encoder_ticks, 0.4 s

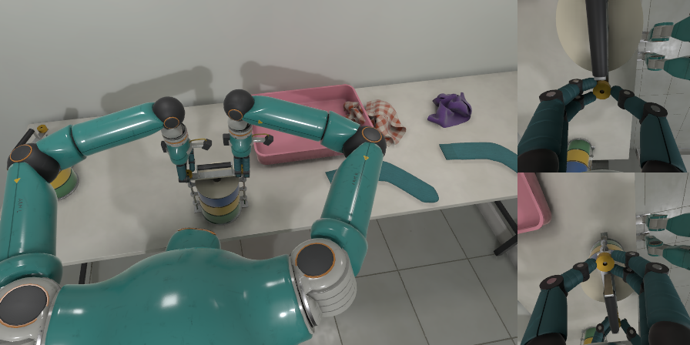R joints 83 54 -60 106 -90 97 76, 437 -144 207, 0 0 -100, -99 12 0, 19, tips 0 -18 145, 12 19 146, -12 17 146. L joints 92 35 -66 96 89 -95 72, 436 13 209, 1 -1 -100, -99 11 -1, 19, tips 0 18 145, 12 -18 146, -12 -18 146. Torso joints 481. Base. Camera -156 -99 987, 58 -9 -81, -15 -99 0
2993,2664,1366,3257,1026,3157,2911,19,0,-18,145,12,19,146,-12,17,146,3098,2451,1298,3136,3065,967,2872,19,0,18,145,12,-18,146,-12,-18,146,481,0,0,2048

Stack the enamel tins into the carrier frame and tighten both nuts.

2992,2662,1368,3251,1031,3161,2970,21,0,-19,145,12,21,146,-12,19,146,3100,2452,1294,3137,3067,972,2812,23,0,19,145,12,-20,146,-12,-20,146,481,0,0,2048
